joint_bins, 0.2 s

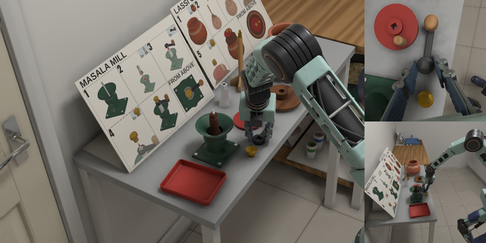R joints -11 42 -30 104 18 25 27, 569 -164 26, 20 -24 -95, -78 -62 -1, 35. Torso joints 328. Camera -358 805 1202, 62 -46 -64, -65 -75 -9

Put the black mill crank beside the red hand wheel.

128 128 128 128 128 128 128 96 128
